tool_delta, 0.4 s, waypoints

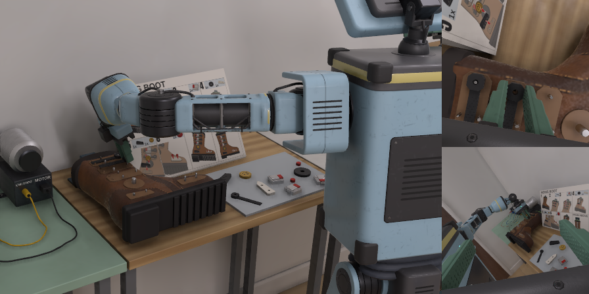R 578 493 1896, -99 7 -14, -11 35 93, 110. L -223 838 1720, 27 95 18, 58 -1 -82, 21. Base. Camera 978, 2 42 91, 100 -5 0

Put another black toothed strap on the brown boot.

L496500515500500500491
